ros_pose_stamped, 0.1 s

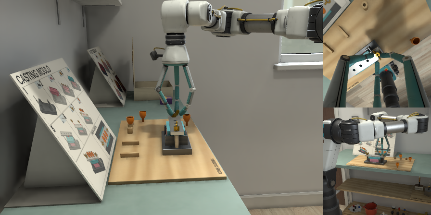R 501 -160 94, 0 0 -100, -88 -47 0, 21, tips 0 -17 199, 15 9 199, -15 9 200. Base. Camera 473 851 334, 7 -97 -22, -100 -7 -2
pose: {position: {x: 0.5009, y: -0.1595, z: 0.0941}, orientation: {x: -0.858, y: 0.514, z: 0.000, w: 0.001}}
gripper: {position: 0.0209}
thumb: {thumb_x: 0.0000, thumb_y: -0.0166, thumb_z: 0.1993}
index: {index_x: 0.0146, index_y: 0.0087, index_z: 0.1992}
middle: {middle_x: -0.0146, middle_y: 0.0086, middle_z: 0.1995}
base: {forward: 0.0000, left: 0.0000, turn_left: 0.000}

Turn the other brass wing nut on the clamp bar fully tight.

pose: {position: {x: 0.5023, y: -0.1583, z: 0.0943}, orientation: {x: -0.791, y: 0.612, z: -0.002, w: 0.000}}
thumb: {thumb_x: 0.0000, thumb_y: -0.0171, thumb_z: 0.1997}
index: {index_x: 0.0149, index_y: 0.0088, index_z: 0.1993}
middle: {middle_x: -0.0152, middle_y: 0.0082, middle_z: 0.1999}
base: {forward: 0.0000, left: -0.0001, turn_left: 0.000}
